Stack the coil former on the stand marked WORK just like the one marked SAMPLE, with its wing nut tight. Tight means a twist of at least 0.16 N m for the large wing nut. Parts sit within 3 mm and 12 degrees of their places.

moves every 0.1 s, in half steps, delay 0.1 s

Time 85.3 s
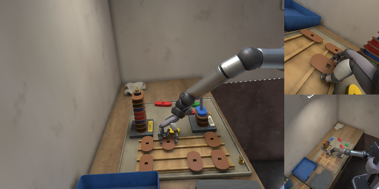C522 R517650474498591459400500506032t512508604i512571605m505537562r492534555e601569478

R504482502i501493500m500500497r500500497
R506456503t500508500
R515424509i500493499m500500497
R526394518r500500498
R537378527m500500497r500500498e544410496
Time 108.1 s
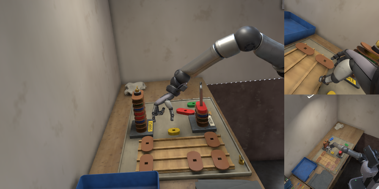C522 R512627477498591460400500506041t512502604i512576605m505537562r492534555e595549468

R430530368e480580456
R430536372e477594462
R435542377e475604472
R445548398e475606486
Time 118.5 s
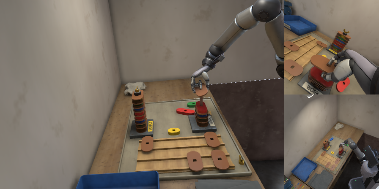C522 R561610509501590456400503504026t513512604i513567605m505536563r492534556e615526480

R504504498
R504510498t501499500
R504512498
R504510498t499499500i500498500
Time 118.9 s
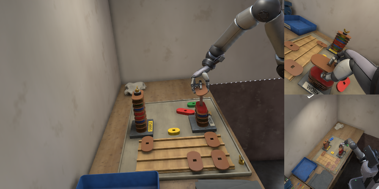C522 R561611509501590456400503504028t514511605i513567605m505536563r492534556e615526480

hold
R502502500
Ri500500501
hold
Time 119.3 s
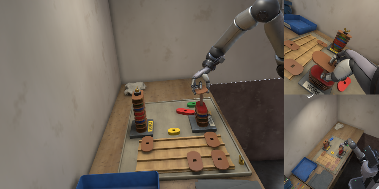C522 R561612509501590457400503504029t513510605i513567605m505536562r492534556e615526481

Ri500501500
R502498498
hold
hold
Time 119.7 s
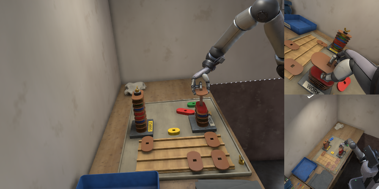C522 R561612509501590457400503504030t513510605i513568606m505536562r492534556e615526481

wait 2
R502504498
R502508498
R502514498e486506503
R500514500
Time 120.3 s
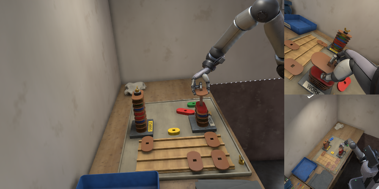C522 R561612509501590457400503504030t513510605i513568606m505536562r492534556e614526481

R500514500
R500514500
R502514498
R502514498
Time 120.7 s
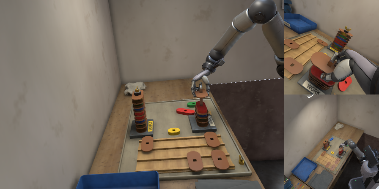C522 R561615509501590456400503504030t513510605i513568606m505536562r492534556e612527482

R502514498
R502514500
R502514500
R502514498i500501500
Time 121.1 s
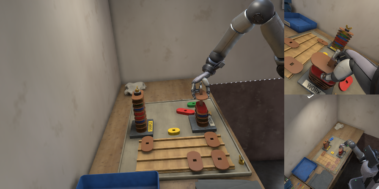C522 R561617509501590457400503504030t513510605i513568606m505536562r492534556e611528483

R502514498
R502514498
R500514500
R500514500i500499500
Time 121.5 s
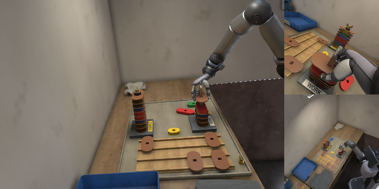C522 R561620509501590456400503504030t513510605i513569606m505536562r492534556e610528484

R500514498
R502514498
R502514498t500506499i500496499m500500499r500500499
R502514498t500508499i500493499m500500497r500500497
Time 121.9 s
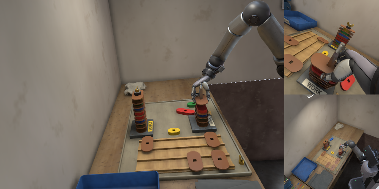C522 R561622509501590456400503504030t513509605i513569606m505536562r492534556e609529485

R500514500t500506500i500495500
R500516500t500505500m500500497
R500516500t500503500i500497500m500500497r500500498
R500514498i500498500r500501498
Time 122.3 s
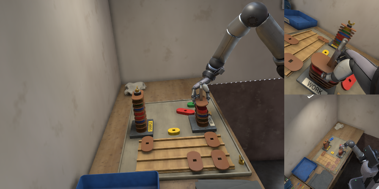C522 R561625509501590456400503504027t513511605i512567605m505536559r492534553e607530487

R500514498t500502500i500499500m500501500r500501499
R502514498m500500502r500500501
R502514498t500502500
R500510498m500500502r500500502
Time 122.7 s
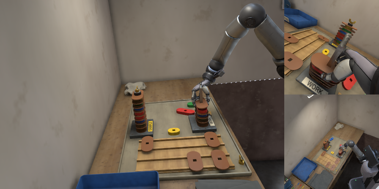C522 R561627509501590457400503504029t512511605i512567605m505537558r492534552e606531488

Ri500499500
Rt500502500m500500501
Rm500500501
Rr500500501
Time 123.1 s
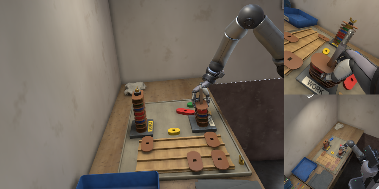C522 R561629509501590457400503504029t512510605i512568605m505536561r492534554e605532489

hold
Rt500502500
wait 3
R500500498
hold
hold
Rt500501500i501500500
Rt500501500i500501500
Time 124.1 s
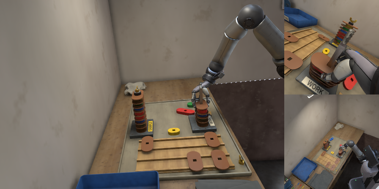C522 R561629509501590457400503504029t512510605i512567605m505537561r492534554e605532489

Rt500499500i500502500
Rt500497500i499503500
Rt500496500i500504500
Rt500495500i500505500
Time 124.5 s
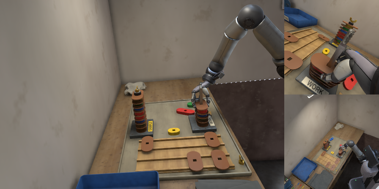C522 R561629509501590457400503504032t512508605i512569605m505537561r492534554e605532489

Rm500500501r500500501
Rt500499500
Rm500500501
R502496500r500499500
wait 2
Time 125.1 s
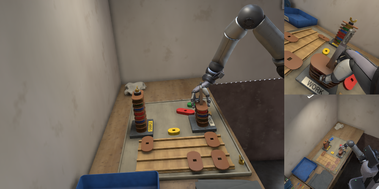C522 R561629509501590457400503504038t512504605i512574605m505536562r492534555e605532489

R500496498
R500496498
hold
hold
R502480520500498500500t500499500i500501500e500500502
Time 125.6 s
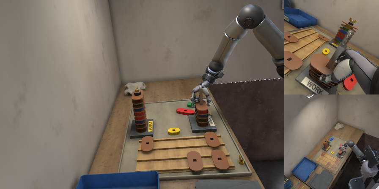C522 R561628509501590457400503504038t512504605i512574605m505536562r492533555e605532489

R500464542500494502500e501500510
R491454561502482502500
R486458569504468504500
R480468570506458503500
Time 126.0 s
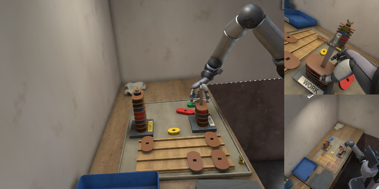C522 R560624514501590457400502501039t512504605i512575605m505536562r492533555e606532490

R476480566506452503500
R471490563506450503500
R469500557507450505500
R469508553508450505500
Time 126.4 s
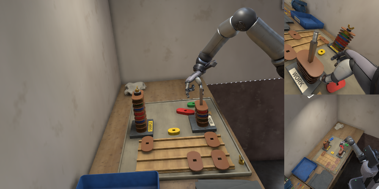C522 R556620525510591461403500477039t512504605i512575605m505536562r492533555e602536499

R468516549508450505500
R470526543508450505500
R471534541507450505500e469572557
R473542537507450505500
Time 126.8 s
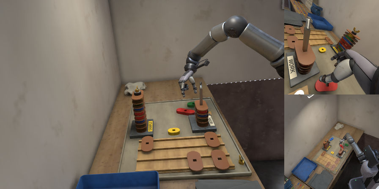C522 R552623533517593468413499451039t512504605i512575605m505536562r492533555e598544509

R477550536507450505500
R479558532507450505500
R483566530507454505500
R486568527504464504500
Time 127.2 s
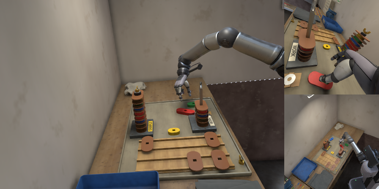C522 R547630539523595477430499429039t512504605i512575605m505536562r492533555e594556518

R490562523504476504500
R495544516
hold
R500508502
